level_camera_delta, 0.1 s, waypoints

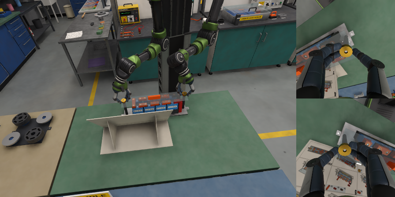R -207 711 752, 2 100 2, 84 -3 54, 25, tips 0 -25 146, 12 17 147, -12 17 147. L 179 711 786, -1 100 -1, 89 1 -45, 25, tips 0 24 146, 12 -18 147, -12 -18 147. Base. Camera 859, -5 69 73, 100 7 0

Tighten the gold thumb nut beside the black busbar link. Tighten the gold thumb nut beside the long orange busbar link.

R498498499498511502485t500505499i500498499m500495498 L501499500501511499484t500492498i500507498m500506498 B500500500
